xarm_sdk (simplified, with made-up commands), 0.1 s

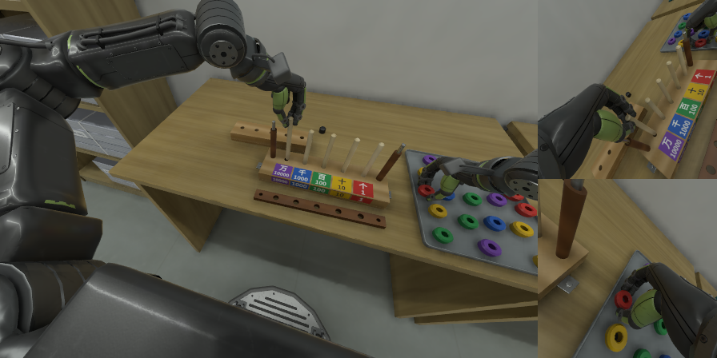R 487 -291 820, 2 -1 -100, 100 9 2, 29, tips 15 24 124, 24 68 125, 6 68 125, -10 42 56, -22 42 51. L 476 87 961, 7 -10 -99, -82 56 -11, 0, tips 14 -38 124, 24 -57 126, 6 -49 124, -10 -43 56, -22 -42 51. Base. Camera 94 21 1224, 60 18 -78, 29 -96 0
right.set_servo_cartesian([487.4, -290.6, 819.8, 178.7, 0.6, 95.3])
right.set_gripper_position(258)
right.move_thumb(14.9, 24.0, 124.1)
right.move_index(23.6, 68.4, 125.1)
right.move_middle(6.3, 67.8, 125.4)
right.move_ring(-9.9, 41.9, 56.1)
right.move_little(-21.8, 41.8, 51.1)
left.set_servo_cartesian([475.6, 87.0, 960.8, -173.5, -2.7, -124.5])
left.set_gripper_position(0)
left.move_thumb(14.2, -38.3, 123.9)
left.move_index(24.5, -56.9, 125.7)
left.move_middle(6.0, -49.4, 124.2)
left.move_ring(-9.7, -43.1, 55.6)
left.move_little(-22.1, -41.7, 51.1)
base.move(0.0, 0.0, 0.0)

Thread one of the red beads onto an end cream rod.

right.set_servo_cartesian([487.3, -290.7, 819.8, 178.7, 0.6, 95.3])
right.set_gripper_position(125)
right.move_thumb(15.1, 33.6, 122.0)
right.move_index(22.9, 63.5, 124.1)
right.move_middle(6.2, 62.8, 124.0)
right.move_ring(-10.4, 41.3, 56.7)
right.move_little(-21.5, 41.9, 50.9)
left.set_servo_cartesian([475.4, 87.2, 947.7, -173.5, -2.6, -124.5])
left.move_thumb(16.6, -49.1, 120.5)
left.move_index(21.8, -47.4, 122.5)
left.move_middle(6.0, -48.6, 123.9)
left.move_ring(-9.8, -43.4, 55.5)
left.move_little(-21.6, -41.0, 51.1)
